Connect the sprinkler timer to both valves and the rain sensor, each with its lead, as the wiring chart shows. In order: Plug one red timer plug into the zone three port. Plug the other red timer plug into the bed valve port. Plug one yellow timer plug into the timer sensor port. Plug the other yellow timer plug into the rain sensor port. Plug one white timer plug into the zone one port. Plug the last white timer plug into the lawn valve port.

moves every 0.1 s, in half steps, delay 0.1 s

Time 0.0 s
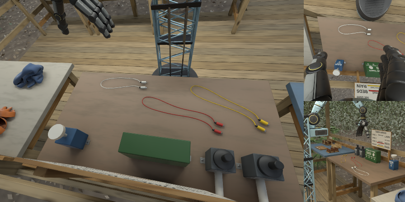C559 R423568375499600500599501488152t500408676i530590678m500590678r470590678e481412426

hold
Ri500503499r500503499
Ri500513494r500513494
Ri500520490r500520490
Ri500528482r500528482
Ri500522485r500522485
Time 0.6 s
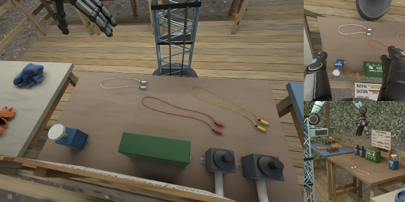C559 R423568375499600500599501488152t500408676i530609669m500590678r470609669e481412426

Ri500515489r500515489
Ri500508494r500508494
hold
hold
R509506495500498500500t500504500m500497500
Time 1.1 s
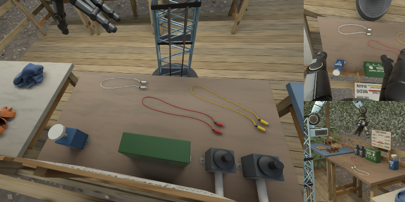C559 R423568375499600500599501488152t500407676i530624657m500590678r470624657e481412426

R523516490498496501500t500507500m500493500
R541530480497488500500t500510500m500490500
R559542468494478499500t500511500m500489500
R573550463492474499500t500510499m500490499
